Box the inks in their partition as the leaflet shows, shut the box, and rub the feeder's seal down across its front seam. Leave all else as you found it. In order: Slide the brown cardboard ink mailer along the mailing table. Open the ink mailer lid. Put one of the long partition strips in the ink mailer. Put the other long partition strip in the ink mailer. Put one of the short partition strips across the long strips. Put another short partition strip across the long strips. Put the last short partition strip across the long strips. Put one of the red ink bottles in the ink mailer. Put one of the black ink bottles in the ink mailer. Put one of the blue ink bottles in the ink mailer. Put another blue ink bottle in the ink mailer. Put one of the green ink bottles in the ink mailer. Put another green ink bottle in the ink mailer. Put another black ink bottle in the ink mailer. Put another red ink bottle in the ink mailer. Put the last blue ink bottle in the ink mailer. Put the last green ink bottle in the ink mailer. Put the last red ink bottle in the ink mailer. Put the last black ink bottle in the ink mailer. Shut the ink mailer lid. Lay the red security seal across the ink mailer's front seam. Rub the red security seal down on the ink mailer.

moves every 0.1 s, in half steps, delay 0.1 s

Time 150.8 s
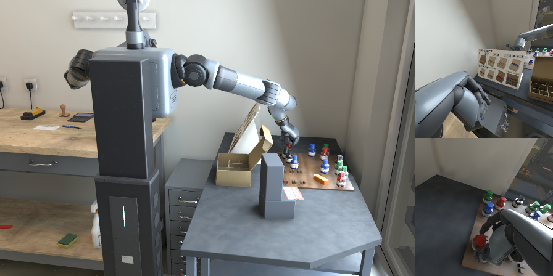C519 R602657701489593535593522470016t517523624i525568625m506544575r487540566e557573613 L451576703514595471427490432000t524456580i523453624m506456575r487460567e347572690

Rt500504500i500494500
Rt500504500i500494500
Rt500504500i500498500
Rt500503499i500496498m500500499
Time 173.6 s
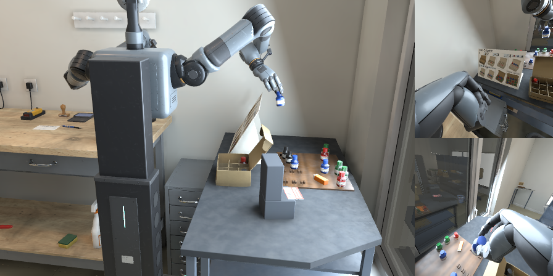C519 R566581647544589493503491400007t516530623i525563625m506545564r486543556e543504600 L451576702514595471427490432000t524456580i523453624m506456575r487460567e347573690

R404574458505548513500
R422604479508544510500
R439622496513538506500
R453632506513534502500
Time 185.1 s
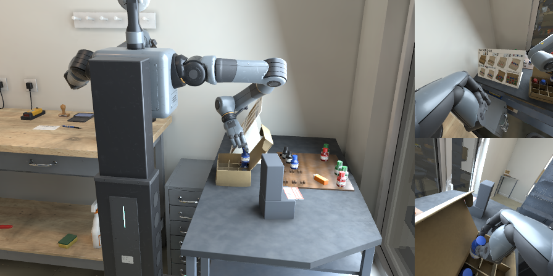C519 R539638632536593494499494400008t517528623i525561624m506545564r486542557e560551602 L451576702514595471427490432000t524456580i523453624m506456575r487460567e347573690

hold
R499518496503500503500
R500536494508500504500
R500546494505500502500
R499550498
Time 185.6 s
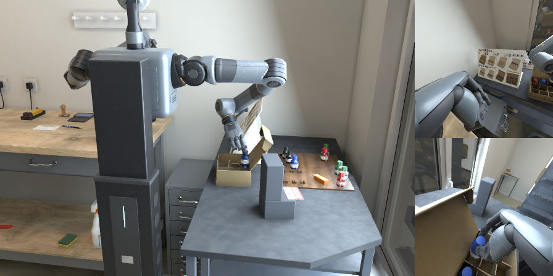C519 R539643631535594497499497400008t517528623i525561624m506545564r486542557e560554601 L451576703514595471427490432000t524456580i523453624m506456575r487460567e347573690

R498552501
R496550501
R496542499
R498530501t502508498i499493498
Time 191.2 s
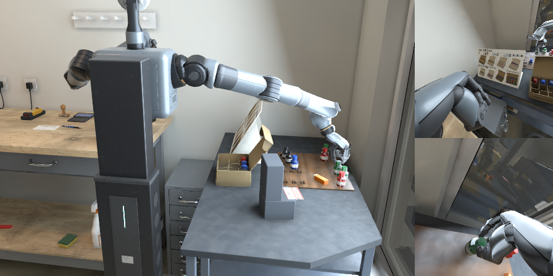C519 R646653642500600500583500445007t515528623i525560625m506544571r487540563e558567610 L451576703514595471427490432000t524456580i523453624m506456575r487460567e347573690

R481434524496502499500m500500497r500500497
R463420545492502501500t503509498m500500497r500500497
R449408565488504502500m500500497r500500497
R442400576486504503500
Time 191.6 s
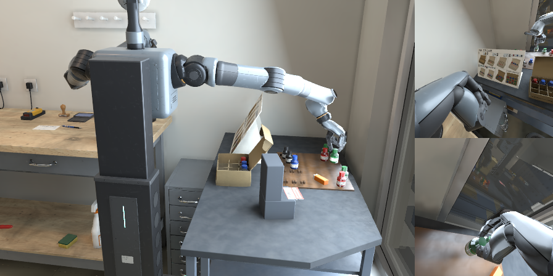C519 R638635652500600493582497443008t516528623i525561625m506544567r487540559e560556608 L451576702514595471427490432000t524456580i523453624m506456575r487460567e347572690

R439396579486504503500m500500497r500501498
R438396575487504505500
R427398564487506505500
R414400552489506506500m500501498r500501499
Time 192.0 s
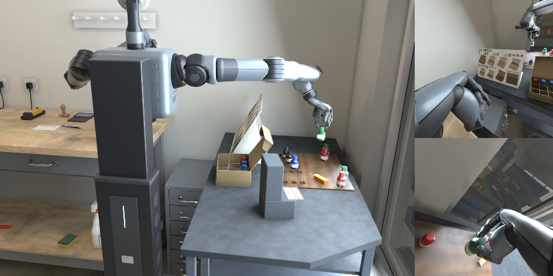C519 R623613666497599484580493441008t516528623i525561625m506544565r487541558e560549612 L451576703514595471427490432000t524456580i523453624m506456575r487460567e347572690

R401410527492506507500
R389420503494506508500
R382436474499506509500
R380452454501506510500
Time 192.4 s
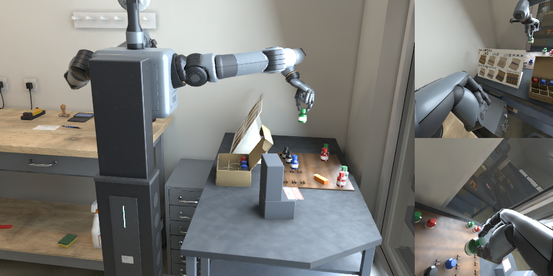C519 R602599666493598482578495438008t516528623i525561625m506545563r487542557e559536607 L451576703514595471427490432000t524456580i523453624m506456575r487460567e347572690

R379464439502506512500
R377472433504506511500
R376480432506506511500
R375486434506508511500
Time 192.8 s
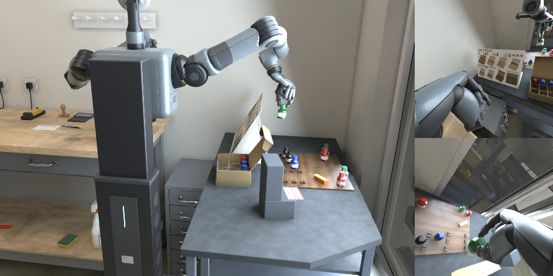C519 R573593651486598486576502435008t516528623i525561625m506545563r487542557e546508597 L451576703514595471427490432000t524456580i523453624m506456575r487460567e347572690

R374506445507508508500e448452455
R377532459508508504500e479488465
R388564483508508497500
R402590505508508493500
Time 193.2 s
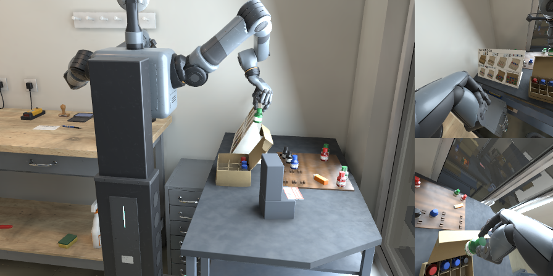C519 R547602644486599493572505431008t516528623i525561625m506545563r487542557e541503592 L451576702514595471427490432000t524456580i523453624m506456575r487460567e347572690

R422602526507506489500
R438604535506506487500
R446606538508506487500
R448606538508506487500
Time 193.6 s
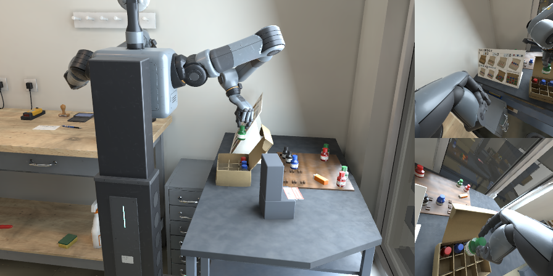C519 R534625651495600498570502428008t516528623i525561625m506545563r487542557e558534604 L451576703514595471427490432000t524456580i523453624m506456575r487460567e347572690

R457590528507504489500
R470566517504502492500
R484536508
R494512502
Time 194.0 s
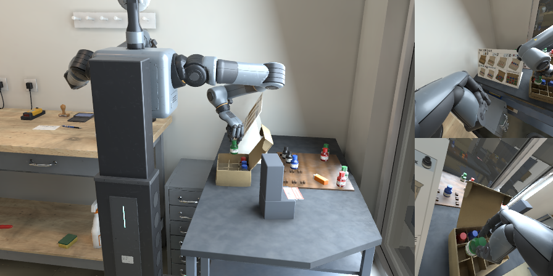C519 R529638655500600499568499427008t516528623i525561625m506545563r487542557e560557610 L451576703514595471427490432000t524456580i523453624m506456575r487460567e347572690

hold
hold
R500500500
hold
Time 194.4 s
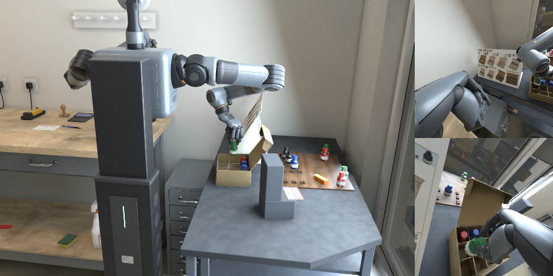C519 R530638654500600500568500427008t516528623i525561625m506545563r487542557e560557610 L451576702514595471427490432000t524456580i523453624m506456575r487460567e347572690

hold
hold
R504516499
R506536500
R506546500
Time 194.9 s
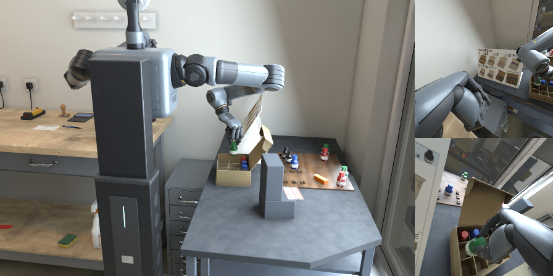C519 R530640654500600500568500427008t516528623i525561625m506545563r487542557e560560611 L451576703514595471427490432000t524456580i523453624m506456575r487460567e347572690

R502550499
R499552498
R499550496
R499542496
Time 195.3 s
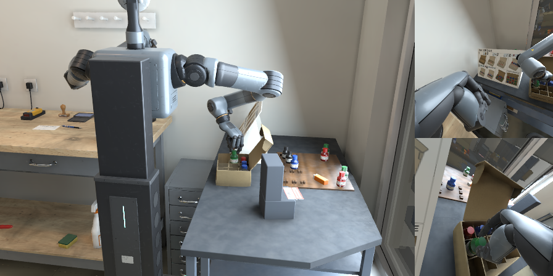C519 R531651654500600500568500427008t516528623i525561625m506545563r487542557e559566611 L451576703514595471427490432000t524456580i523453624m506456575r487460567e347572690

R499530498t502507499i499493498r500501500
R498516501t501502499i500498499r500501500
R497504503t500499500i500501500r500499500
R495498504t500499500i500501500r500499500
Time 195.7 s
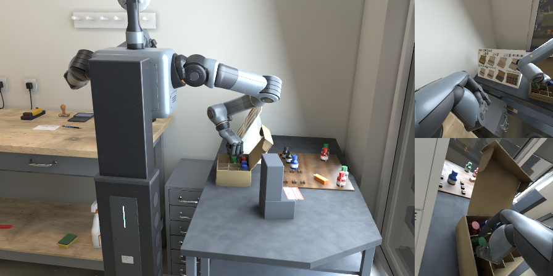C519 R530657654500600500568500427009t516527623i525561625m506545563r486543557e558569612 L451576703514595471427490432000t524456580i523453624m506456575r487460567e347572690

R496494501t500498500i500502500
R498480501t500498500i500502500
R502460499
R513430495504500501500t501494500i501508500m500499504r500499503
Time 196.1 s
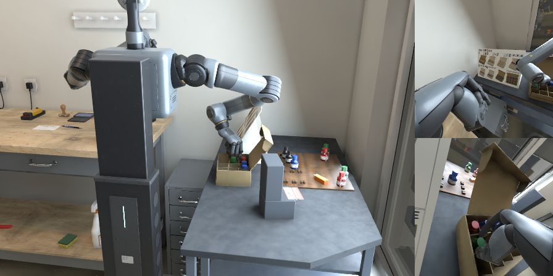C519 R530654655500600500568500427013t516525623i525564625m506545563r487542557e558567612 L451576703514595471427490432000t524456580i523453624m506456575r487460567e347572690

R529404492509500501500t501495500i501508500m500500506r500499505
R545390488511500502500m500500506r500499505
R553384488513500502500t500499500m500500506r500499506
R555382487511500502500m500499505
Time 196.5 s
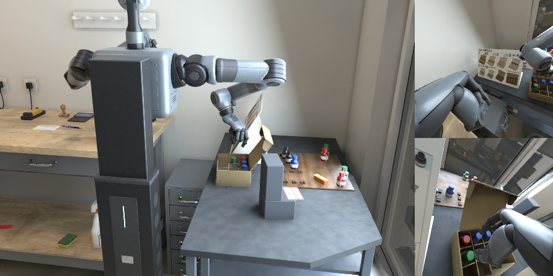C519 R539630653499600509568507427021t517520623i526572625m506545570r487540563e559537603 L451576703514595471427490432000t524456580i523453624m506456575r487460567e347573690

R555384489510498503500m500499504r500500503e424314453
R570392494504496501500r500500502
R592404497497494497500
R615432502481488494500m500500501
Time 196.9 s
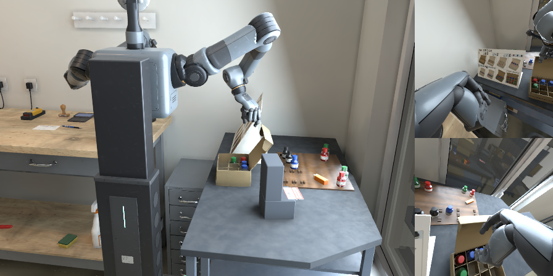C519 R553606651499599512571509430021t517520623i526572625m506543574r487540567e543505594 L451576703514595471427490432000t524456580i523453624m506456575r487460567e347572690

R630466509467484491500
R638506517455480486500
R636536519448476485500
R630554513448478485500
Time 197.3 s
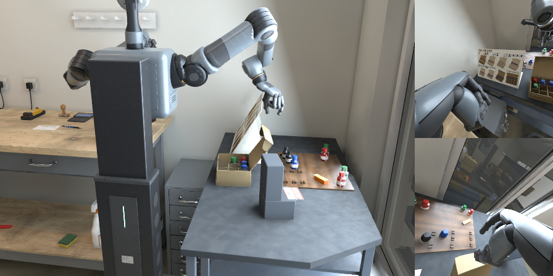C519 R578604653505599487579488440021t517520623i526572625m506543575r487540567e553518600 L451576702514595471427490432000t524456580i523453624m506456575r487460567e347572690

R625560505453480487500
R620566491460480489500
R618570479469482492500
R613572466482484496500
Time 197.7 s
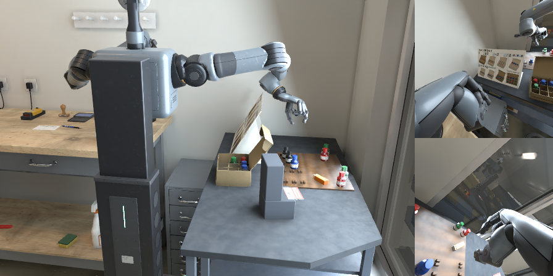C519 R606616652516589457585466460021t517520623i526572625m506544575r487540567e560543606 L451576703514595471427490432000t524456580i523453624m506456575r487460567e347572690

R609574453492486501500
R605574437502488506500
R599574427512490511500
R591572423517492513500
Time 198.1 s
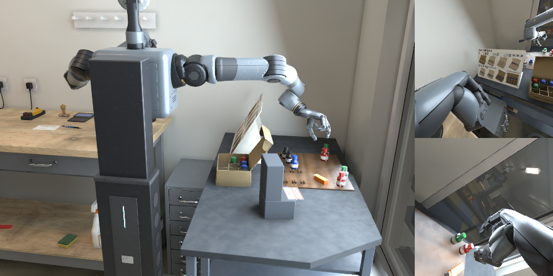C519 R632633639515588456590469469021t517520623i526572625m506544575r487540567e560550605 L451576703514595471427490432000t524456580i523453624m506456575r487460567e347572690

R586570425517494513500
R567562444513496508500
R539552467508496504500
R516534486
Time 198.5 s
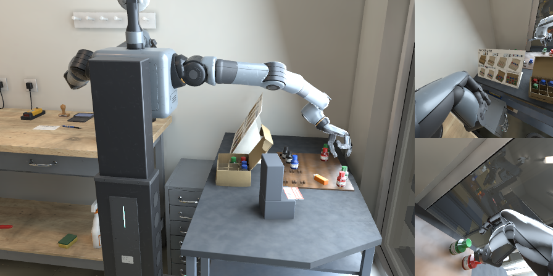C519 R646646627510593464593479470021t517520623i526572625m506544575r487540567e560558604 L452576702514595471427490432000t524456580i523453624m506456575r487460567e347572690

R502516495502500499500
hold
R497502499500500500500
hold
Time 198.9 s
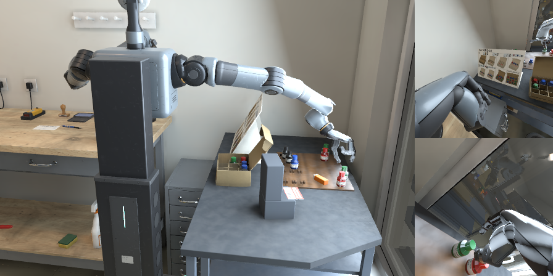C519 R647647627510593465593479469021t517520623i526572625m506544575r487540567e560560604 L451576703514595471427490432000t524456580i523453624m506456575r487460567e347572690

hold
R500500500
hold
hold
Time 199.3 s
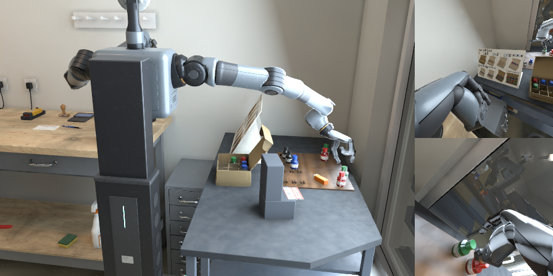C519 R647648627510593465593479470021t517520623i526572625m506544575r487540567e560560604 L451576703514595471427490432000t524456580i523453624m506456575r487460567e347572690

R500510500
R498526501
R499536503
R501536502i500499500
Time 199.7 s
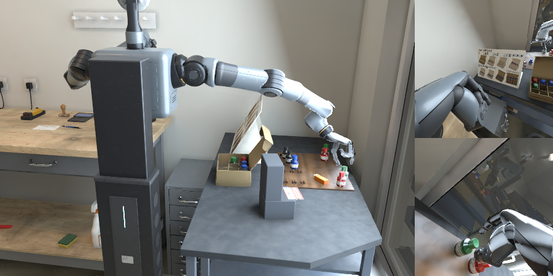C519 R647653627510593465593479470021t517520623i526572625m506544575r487540567e559563606 L451576703514595471427490432000t524456580i523453624m506456575r487460567e347572690

R500524500t500504500i499495500
hold
Rt500504500i499495500
Rt500503500i499495500
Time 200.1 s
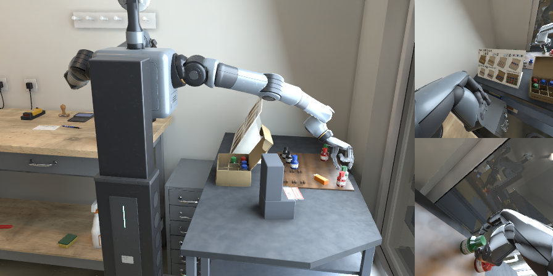C519 R647656627510593465593479470015t517524623i525567625m506544575r487540567e559566607 L451576703514595471427490432000t524456580i523453624m506456575r487460567e347572690

R500500500t500503501i500495500
Rt500503501i499494500
Rt500504500i500494500
Ri500499500
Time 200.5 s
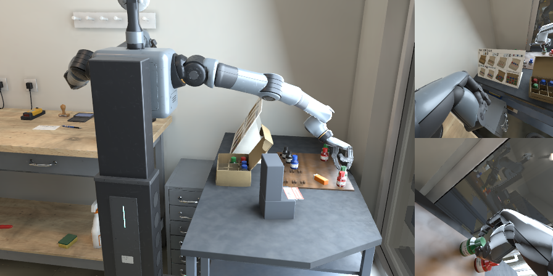C519 R647656627510593465593479470009t517527624i525562626m506544575r487540567e559566607 L451576703514595471427490432000t524456580i523453624m506456575r487460567e347572690

Rt501505498i500496498m500500499
Rt501509498i499492497m500500497r500500498
Rt501511497i499488496r500500497
R500498500m500500497r500500497
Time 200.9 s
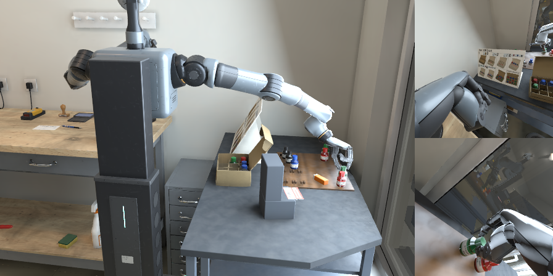C519 R647656627510593465593479470007t516528623i525561625m506544572r487540564e559566607 L451576703514595471427490432000t524456580i523453624m506456575r487460567e347572690

R498482501m500500497r500500497
R498460501m500500497r500500497
R485432505m500500497r500500497
R464406513501502497500
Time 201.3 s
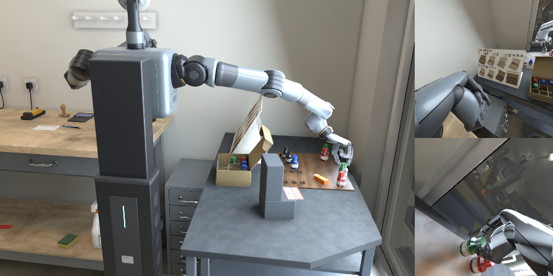C519 R646648628510593465593479470007t516528623i525560625m506544569r487540561e560559604 L452576703514595471427490432000t524456580i523453624m506456575r487460567e347572690

R449388518502502495500m500500497r500500497
R442380521503502497500
R440378523503504497500t503511498m500500497r500501498
R438378524501504497500
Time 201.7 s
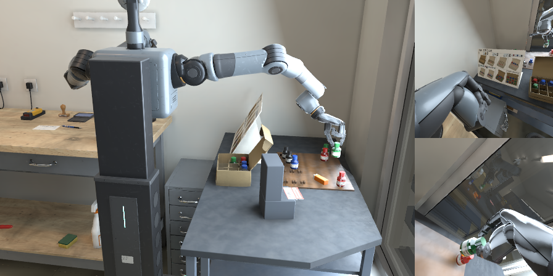C519 R633620633514593467591475468007t516528623i525560625m506544565r487541558e558532600 L451576702514595471427490432000t524456580i523453624m506456575r487460567e347572690

R434382523502506499500
R427386522501508502500m500501498r500501499
R411400519498510505500
R398416517497512510500
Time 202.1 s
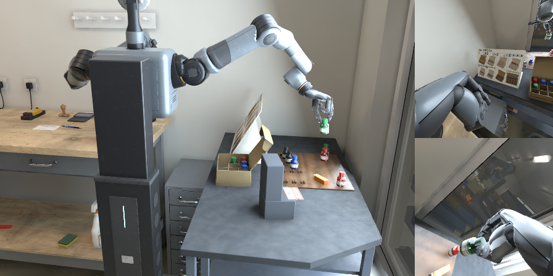C519 R618599637512594467590475464008t516528624i525561625m506545563r487542557e547509602 L451576703514595471427490432000t524456580i523453624m506456575r487460567e347572690

R385440511495516517500r500501499e461452491
R376466508492520524500e473472490
R372490503491522529500e492492488
R371506501490522531500e509510484
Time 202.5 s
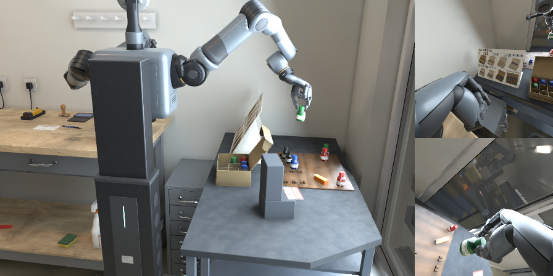C519 R591591638494592462587486453008t516528624i525561625m506545563r486543556e541501600 L451576703514595471427490432000t524456580i523453624m506456575r487460567e347573690

R370518499490522531500e516520490
R370524497490524531500e514518504
R370530493490524527500e514516510
R373540488490526520500e520522510
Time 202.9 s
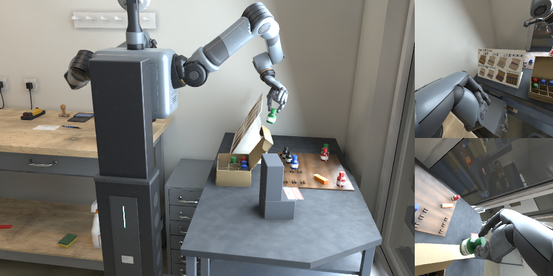C519 R559597637467585459578500438008t516528624i525561625m506545563r486543556e543505600 L451576703514595471427490432000t524456580i523453624m506456575r487460567e347573690

R381556481493528511500
R391570473496528499500
R405588466497528484500
R422600460498528471500
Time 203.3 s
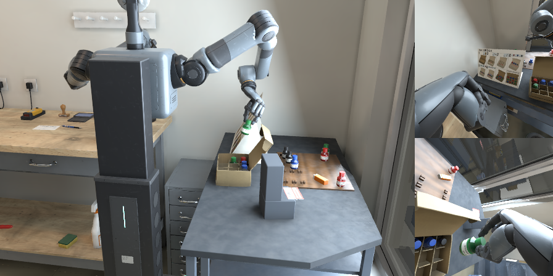C519 R539611632463585462566495425008t516528624i525561625m506545563r486543556e551515602 L451576703514595471427490432000t524456580i523453624m506456575r487460567e347573690

R437606454500526464500
R449604457501524461500
R461586469501518468500e524626489
R475562483502510480500e509584497
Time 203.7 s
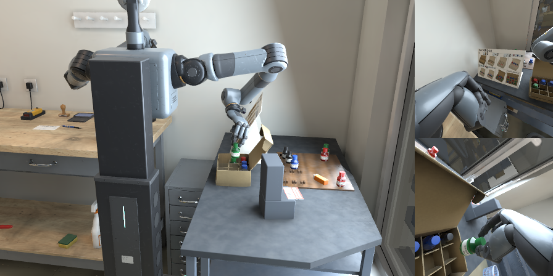C519 R528633623480592467549480415008t516528624i525561625m506545563r486543556e560544599 L452576702514595471427490432000t524456580i523453624m506456575r487460567e347573690

R489534493501504491500
R495512498499502498500
hold
hold
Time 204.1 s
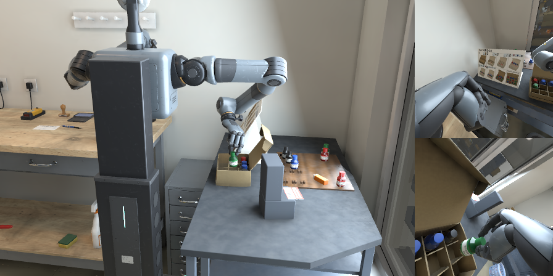C519 R527637622483593468547479414008t516528624i525561625m506545563r486543556e560550599 L451576703514595471427490432000t524456580i523453624m506456575r487460567e347573690

hold
R506516494507500502500
R509536488512500504500
R505546490510500503500
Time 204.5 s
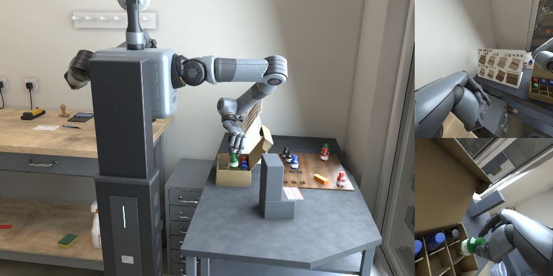C519 R528641621481594472547483413008t516528624i525561625m506545563r486543556e560548598 L451576703514595471427490432000t524456580i523453624m506456575r487460567e347573690

R503550497
R501554502
R499552504
R499544504502500499500
